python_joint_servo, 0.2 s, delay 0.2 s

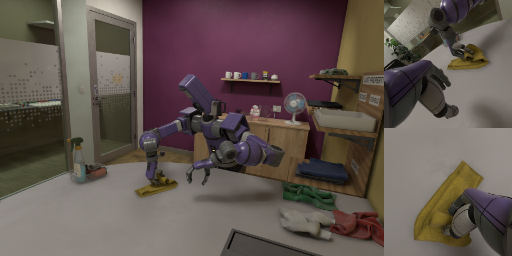R joints 112 12 -73 69 80 -101 64, 527 8 36, -71 11 -70, 69 -10 -71, 11, tips 14 34 125, 20 59 126, 4 60 125, -13 54 121. L joints 86 72 -41 107 105 -61 -32, 518 253 114, 10 -15 -98, -54 83 -18, 47, tips 15 -16 125, 21 -78 126, 4 -78 126, -12 -79 121. Torso joints 267. Base. Camera 1330 910 617, -74 -64 -22, -66 75 4
right.servo_j([1.961, 0.214, -1.281, 1.204, 1.402, -1.766, 1.112])
right.gripper.move(0.011)
right.move_thumb(0.014, 0.034, 0.125)
right.move_index(0.020, 0.059, 0.126)
right.move_middle(0.004, 0.060, 0.125)
right.move_ring(-0.013, 0.054, 0.121)
left.servo_j([1.498, 1.264, -0.716, 1.862, 1.840, -1.071, -0.562])
left.gripper.move(0.047)
left.move_thumb(0.015, -0.016, 0.125)
left.move_index(0.021, -0.078, 0.126)
left.move_middle(0.004, -0.078, 0.126)
left.move_ring(-0.012, -0.079, 0.121)
torso.move(0.267)
base.move(0.000, 0.000, 0.000)

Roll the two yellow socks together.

right.servo_j([2.001, 0.202, -1.327, 1.154, 1.499, -1.777, 1.098])
right.gripper.move(0.010)
right.move_thumb(0.015, 0.034, 0.125)
right.move_index(0.021, 0.059, 0.126)
right.move_ring(-0.013, 0.059, 0.121)
left.servo_j([1.497, 1.263, -0.716, 1.862, 1.839, -1.070, -0.562])
left.gripper.move(0.046)
left.move_index(0.021, -0.077, 0.125)
left.move_middle(0.004, -0.078, 0.125)
